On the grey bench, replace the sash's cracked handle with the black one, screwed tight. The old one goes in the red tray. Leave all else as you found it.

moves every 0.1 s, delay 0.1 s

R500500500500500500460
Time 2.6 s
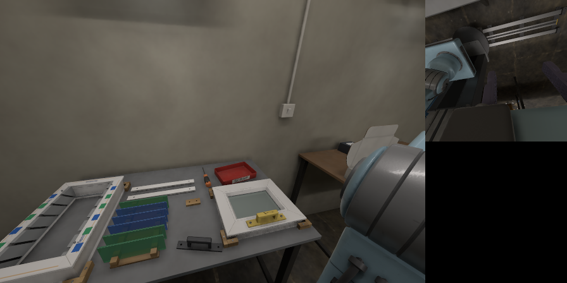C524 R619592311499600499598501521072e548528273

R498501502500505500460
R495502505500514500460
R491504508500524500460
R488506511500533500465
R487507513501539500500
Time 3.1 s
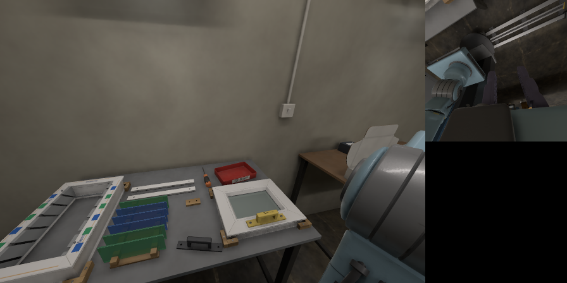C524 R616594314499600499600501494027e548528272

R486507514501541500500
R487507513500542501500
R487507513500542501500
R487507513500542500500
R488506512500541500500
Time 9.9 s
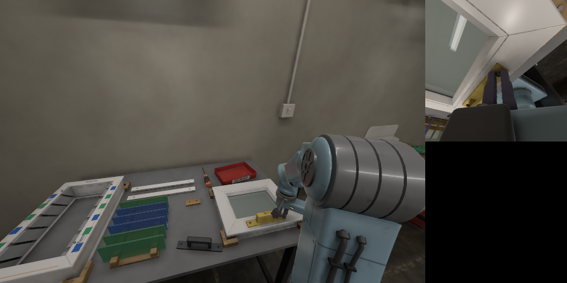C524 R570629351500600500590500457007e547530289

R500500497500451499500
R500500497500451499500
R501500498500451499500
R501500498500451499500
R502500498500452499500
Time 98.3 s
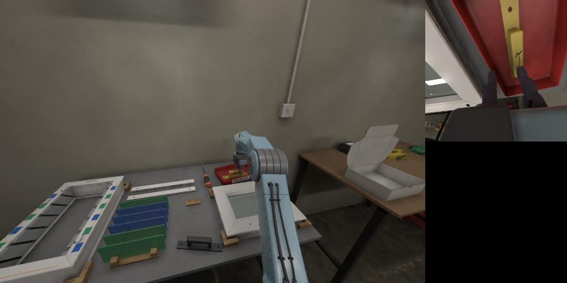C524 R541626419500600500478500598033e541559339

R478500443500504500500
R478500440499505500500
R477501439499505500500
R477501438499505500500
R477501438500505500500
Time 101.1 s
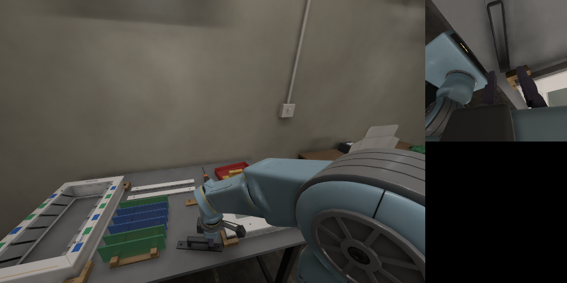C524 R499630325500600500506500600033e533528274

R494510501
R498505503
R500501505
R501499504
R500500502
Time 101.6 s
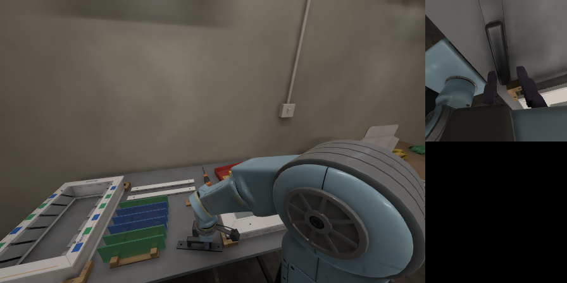C524 R497634327500600500506500600033e532528277

hold
hold
R500500500500500500467
hold
hold
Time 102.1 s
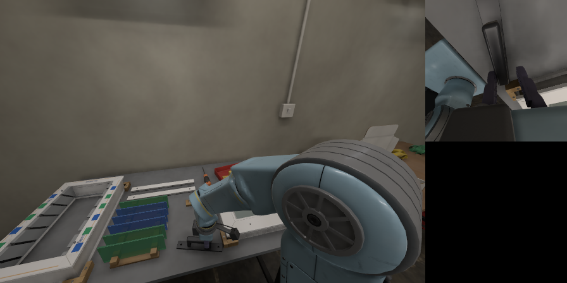C524 R497634327500600500507500600029e532528278

hold
hold
hold
hold
hold
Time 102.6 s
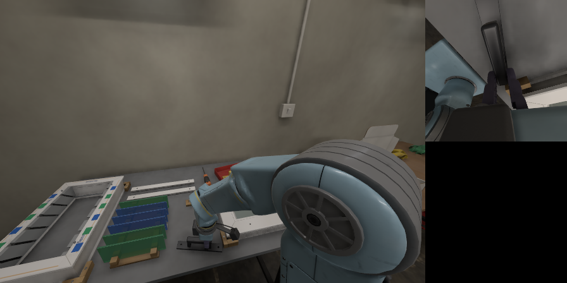C524 R497634327500600500507500600017e532528278

R500488499
R501477500
R503470500
R506471503500499500500
R518476507500498500500
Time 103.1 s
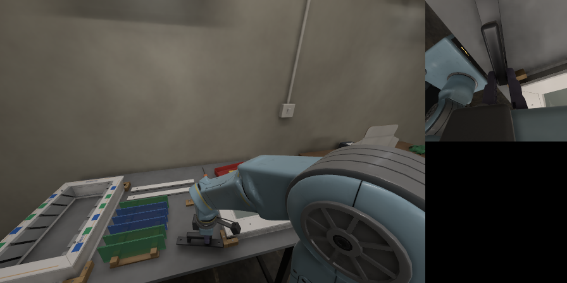C524 R497624327500600500506500600017e535528269

R532484513500496500500
R546492519500495500500
R555497522500494500500
R559500524500493500500
R560501525500493499500
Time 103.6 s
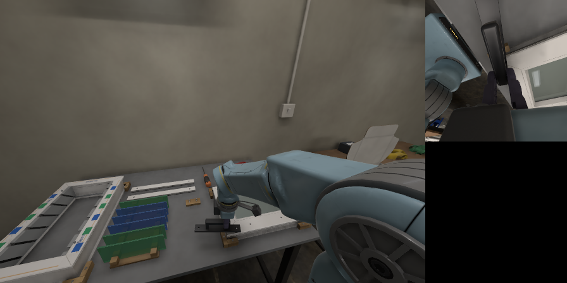C524 R519618336499600500498500600017e538527267

R561501525500493499500
R559500524501493499500
R556500523501493500500
R549501520500494500500
R540501516500496499500
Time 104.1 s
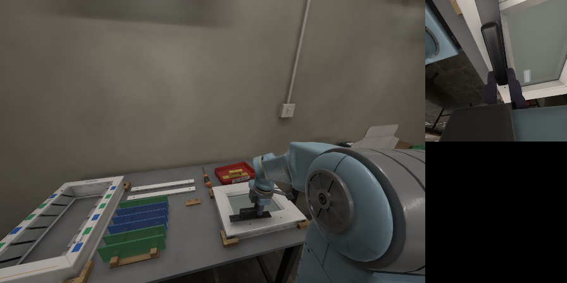C524 R551618348499600500485500599017e541528279

R530500512500497499500
R519499508500497500500
R512500506
R505500503
hold
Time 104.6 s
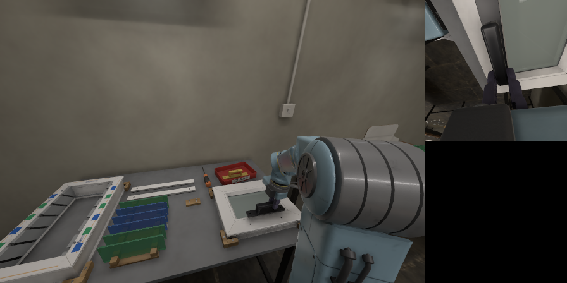C524 R563619353500600500480500598017e542529284

hold
R500500500
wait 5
R498502493
R497504486
R496505484
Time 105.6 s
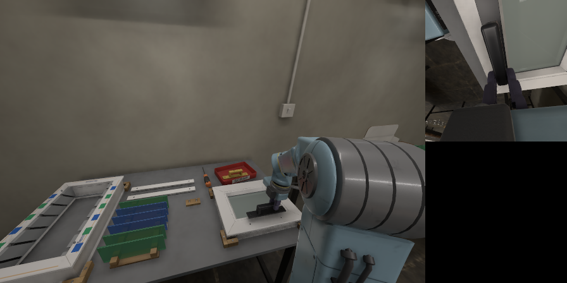C524 R563619351500600500480500598017e542529284

R497506486
R498506491
R499506496
R500504499500499500500
hold
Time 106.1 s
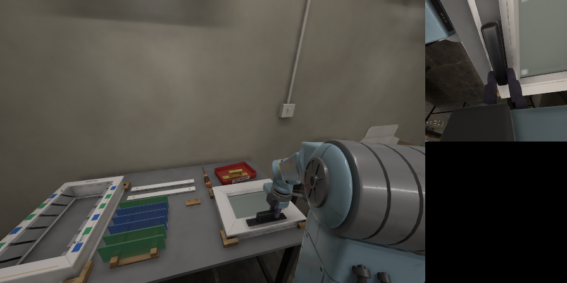C524 R562623346500600500480500598017e542528280

R500500500
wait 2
R500501500
R500503500
R500504500
R500504500
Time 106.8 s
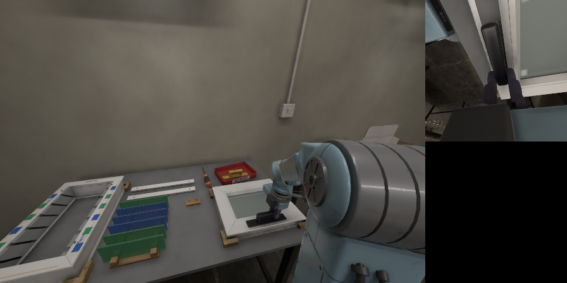C524 R562624346500600500479500598017e542528280

R500500500
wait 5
R500500500500500500510
R500500500500500500507
hold
hold
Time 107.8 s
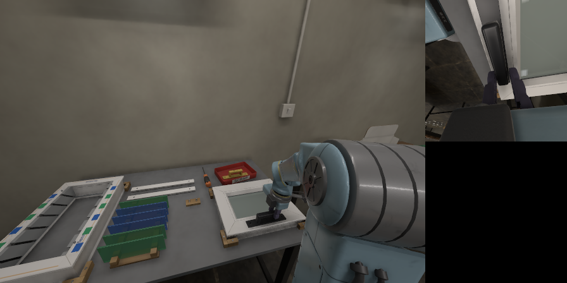C524 R562624346500600500479500598024e542528280

hold
R500500499
R501499498
R501492498
R499484499500501500500
R490482503500503500500
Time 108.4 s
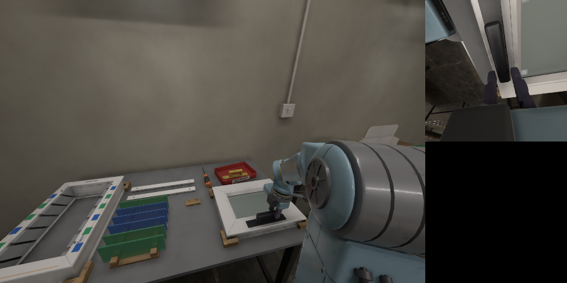C524 R562621346500600500480500598024e542528279

R480485508500505500500
R465490514500509500500
R454495518500512500500
R445498522500514500500
R444499523500515500500
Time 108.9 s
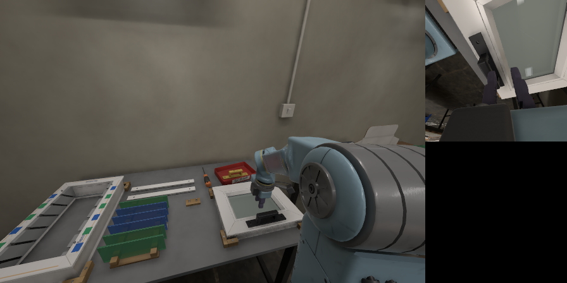C524 R542615354500600500498500600024e539528280

R442500523500516501500
R442501523500516501500
R442500523500516501500
R442500524500516500500
R444500523500515500500
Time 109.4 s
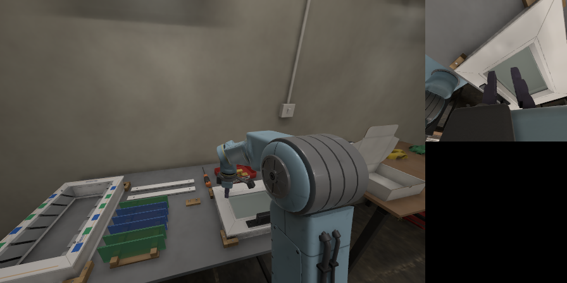C524 R514615366500600500525500597024e533531291

R444500523500515501500
R447503521500515501500
R453507519500513500500
R464516515500510500500
R478524510500506501500
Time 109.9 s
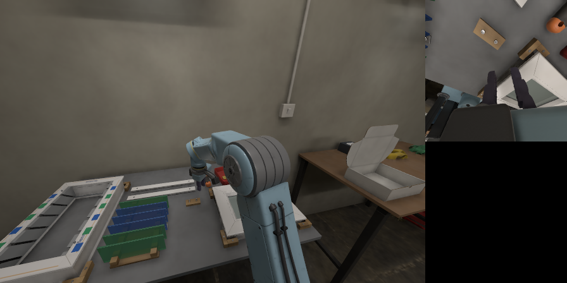C524 R485618378501600500549500587024e520538307

R490527505500503501500
R496528502
R499522500
R500514500
R500507500
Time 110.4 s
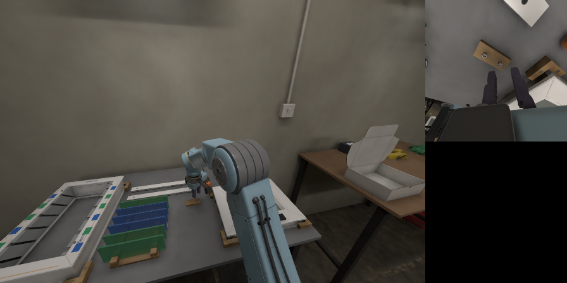C524 R481631380500600500553500585024e514543315

hold
hold
hold
R501500500500500500492
hold
hold
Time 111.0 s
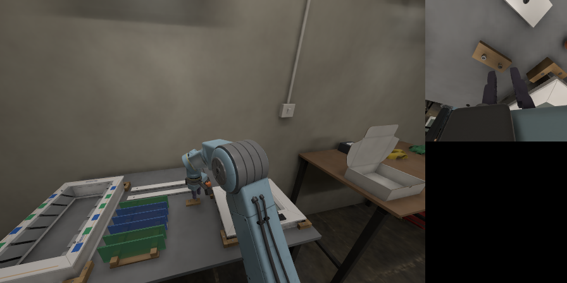C524 R481632380500600500553500585016e514543315

hold
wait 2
R499506500
R499511500
R499512500
R500509500
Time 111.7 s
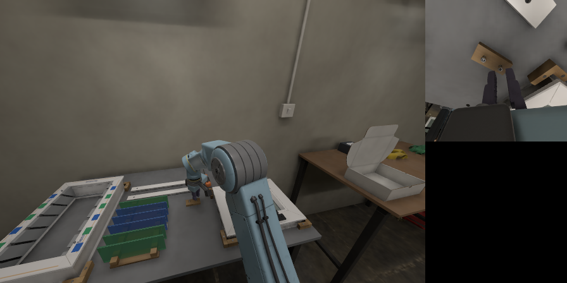C524 R481634380500600500553500585016e514544316

R501505501
R502502502
R501500502
hold
hold
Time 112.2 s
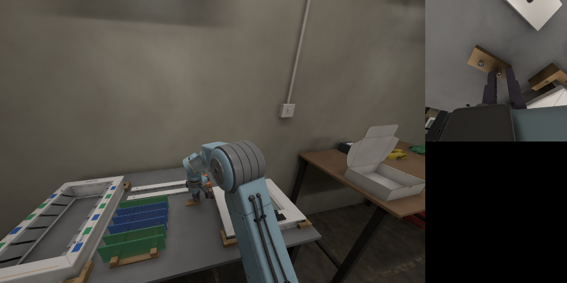C524 R481637380500600500553500585016e514545317

hold
R500500500500500500484
hold
hold
hold
hold
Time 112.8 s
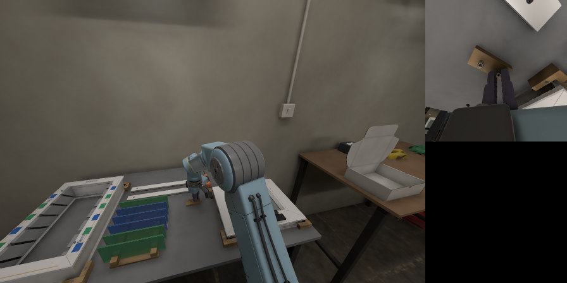C524 R481637380500600500553500585008e514545317

hold
hold
hold
R500489500
R501476500
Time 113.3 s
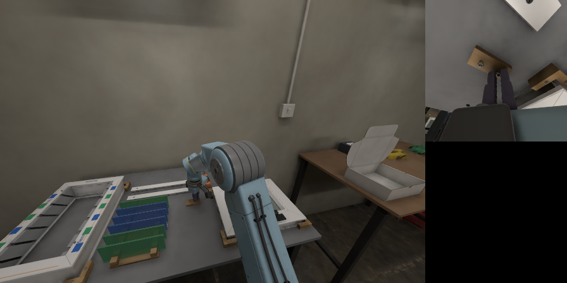C524 R481637380500600499553501585007e514545317

R501461500
R503453499500499500500
R510456496500496500500
R520466493500492500500
R533479490500486500500
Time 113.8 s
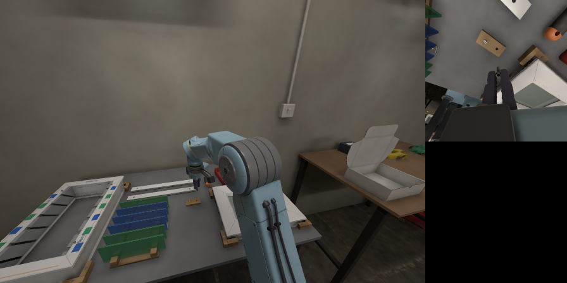C524 R485615379500600500549500587007e518540310

R546489485500481499500
R554496482500478499500
R559499481500476500500
R562500481500476500500
R560500481500477499500
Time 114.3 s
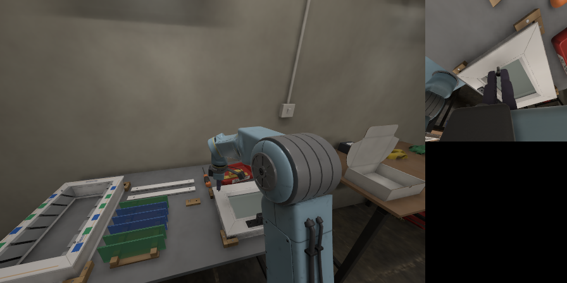C524 R515611369499600500509500600007e533532294

R561500480500479499500
R560500481500483499500
R559500481500487500500
R559500481500488500500
R559501481500489499500
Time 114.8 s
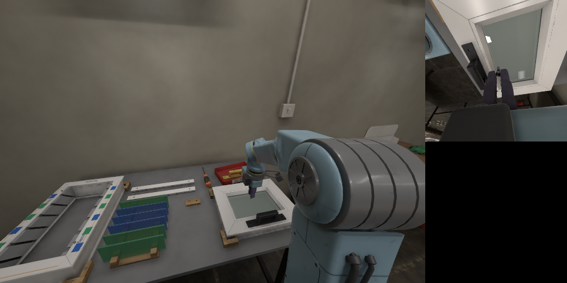C524 R548611358499600500478500598007e540529282

R558502481500490499500
R549506484500491500500
R537512489500493500500
R521519494500496499500
R509522497
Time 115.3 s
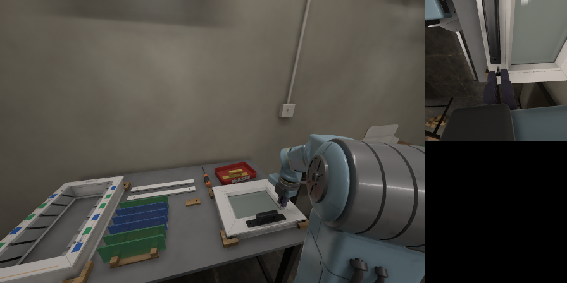C524 R570615350499600500465500594007e543529281

R503519499
R501513500
R500506500500500500500
hold
hold
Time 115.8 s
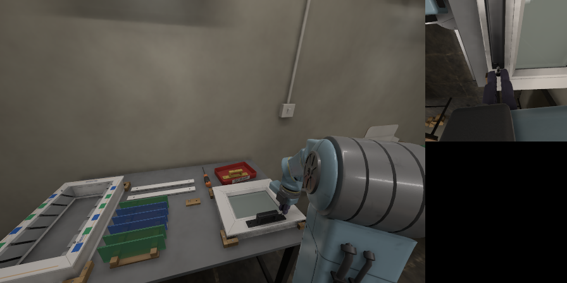C524 R572622350500600500464500593007e545529284

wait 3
R500501500500499500500
R500503500500498500500
R500504500500498500500
R500503500500498500500
R500503500
R500505500
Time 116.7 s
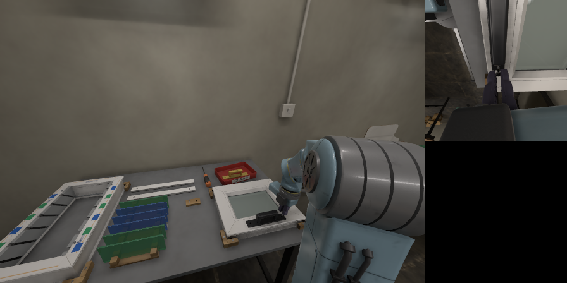C524 R572623350500600500461500592007e545529285

R500506501
R500505501
R499505500
R499505499
R500505500
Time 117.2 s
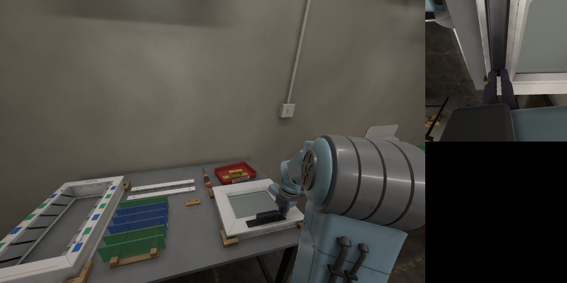C524 R572626350500600500461500592007e545530287

R501504500
R500503500
R500503500
R500503500
R500503500
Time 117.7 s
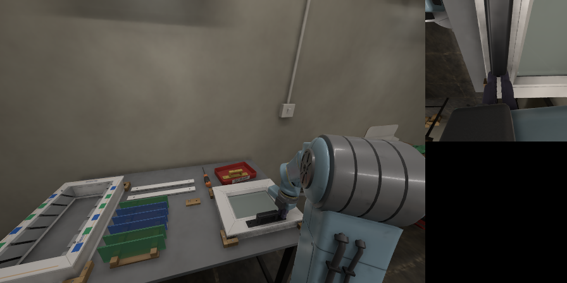C524 R571628350500600500461500592007e545530288

R500500500
hold
hold
hold
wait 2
R500500500500507500500
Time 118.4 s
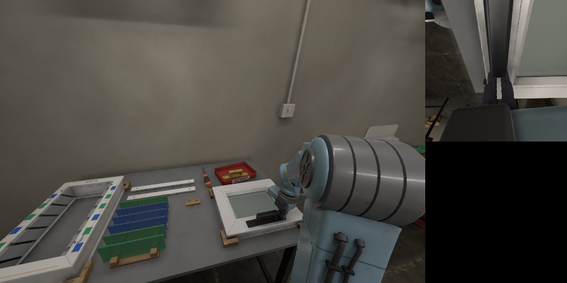C524 R571628350500600500461500592007e545530288

R499500500500516500500
R499501500500530500500
R498501500500543501500
R498501500500550501500
R498501500500551501500
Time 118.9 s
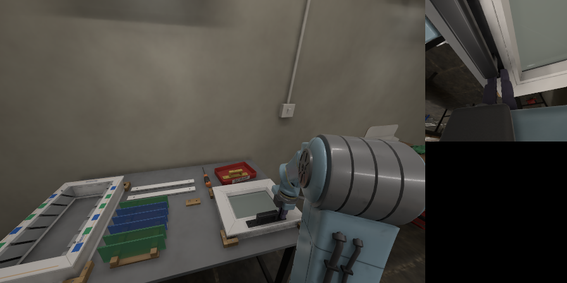C524 R571628350500600500503500600007e545530288

R498501501500551500500
R498501501500551500500
R498501501500550501500
R498501501500551501500
R498501501500550501500
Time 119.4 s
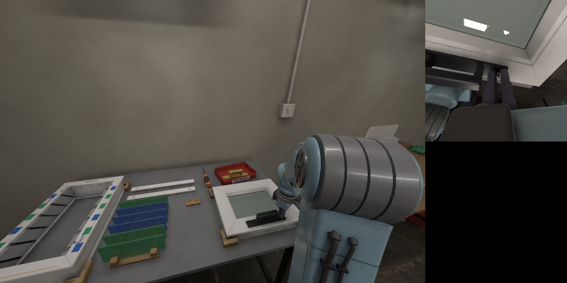C524 R570628350500600500583500555007e544530289

R499501501500550501500
R499501502499551501500
R499501502499551501500
R499501502500551501500
R499501501500550501500
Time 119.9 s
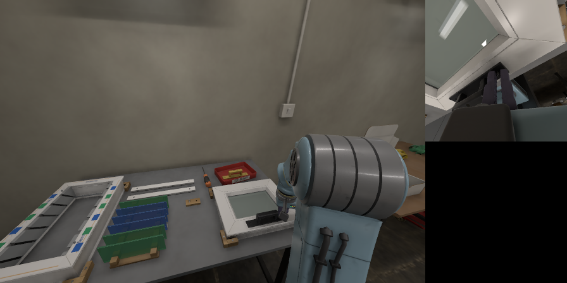C524 R570628351501600500589499455007e542530290

R500501501500549501500
R500501501500552501500
R500501501500552501500
R500501501500552501500
R500501501501552501500
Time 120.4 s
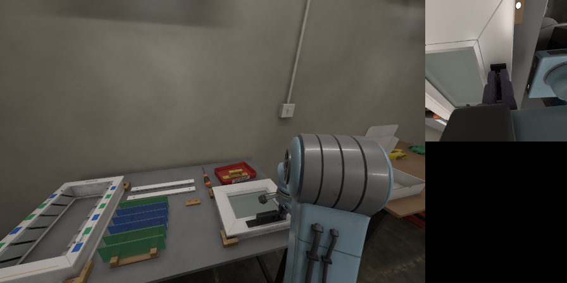C524 R571628352501600500523499403007e540531292

R500501501501553501500
R500501500501553501500e492501505
R500501500501553501500
R500501500500553501500
R500502500500551501500
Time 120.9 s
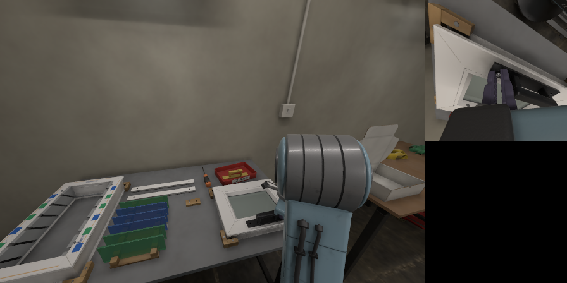C524 R572629351501600500424500435007e536531294

R500502500501546501500
R500502500501536501500
R500502500501520500500
hold
hold
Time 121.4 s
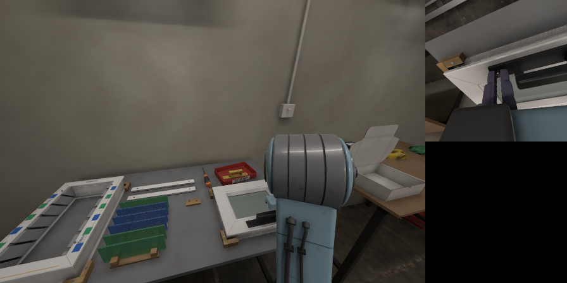C524 R572629351500600500400500492007e534532295

R500501501500493500510
R500500502500483500505
R501500503500467500500
R501500503500453500500
R500500503500448499500
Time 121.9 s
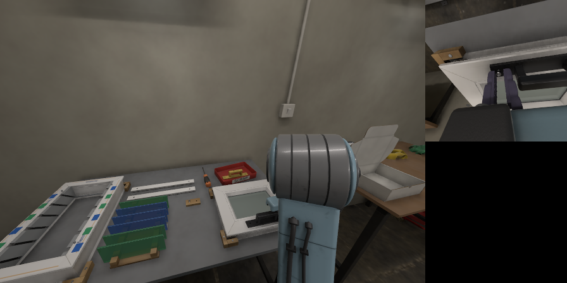C524 R573628351500600500409500458012e536532294

R498500502500448499500
R498500502500448500500
R498500501500448500500
R497500501500447500500
R497500500500446500500
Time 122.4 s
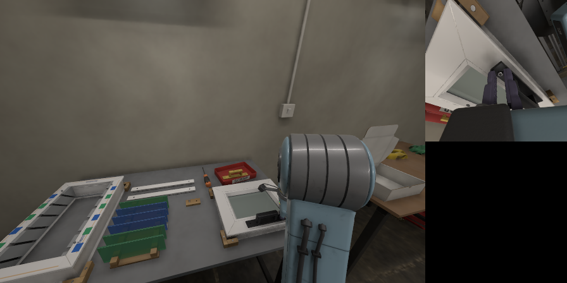C524 R572629352500600500486500401012e540531293

R497500499500448499500
R497500498500447499500
R497500498500447500500
R498500499500449500500
R499500498500450499500
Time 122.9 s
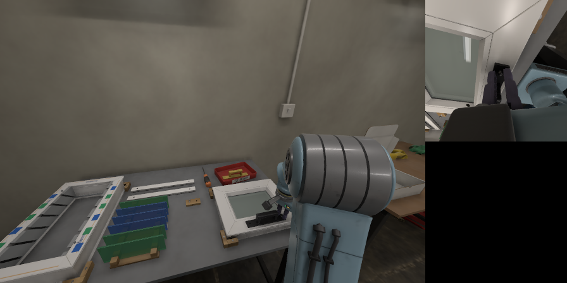C524 R570629352500600500576500435012e542531291

R499500497500451499500
R500500497500450500500
R500500498500449500500
R500500498500450499500
R501499497500449499500
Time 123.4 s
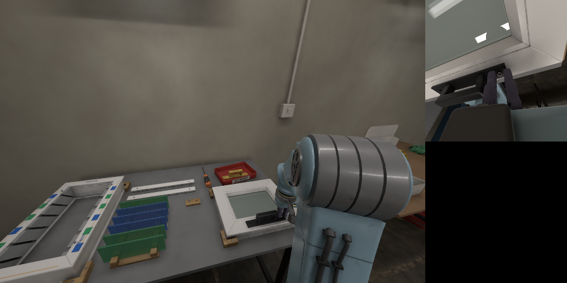C524 R570629351500600500599500513012e543530290

R502500497500449500500
R502500498500451500500
R502500499500451500500
R502500499500452500500
R503500499500452500500
